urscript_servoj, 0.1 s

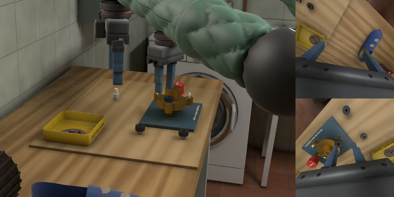R joints -31 131 32 126 115 -66 99, 607 -297 132, 0 0 -100, 73 69 0, 40. L joints 107 21 -87 92 -75 98 -108, 765 -57 247, 0 0 -100, 0 100 0, 110. Torso joints 563. Camera 854 987 553, -15 -93 -33, -99 14 4
servoj([-0.5423, 2.2788, 0.5612, 2.1965, 2.0117, -1.1548, 1.7312]) # right
rq_move(162) # right
servoj([1.8611, 0.3701, -1.5256, 1.5978, -1.3004, 1.7087, -1.8892]) # left
rq_move(0) # left
set_torso([0.563])

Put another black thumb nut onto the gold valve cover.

servoj([-0.6324, 2.2786, 0.6560, 2.1502, 1.9930, -1.1911, 1.2535]) # right
servoj([1.8607, 0.3696, -1.5259, 1.5991, -1.3009, 1.7079, -1.8877]) # left
set_torso([0.564])
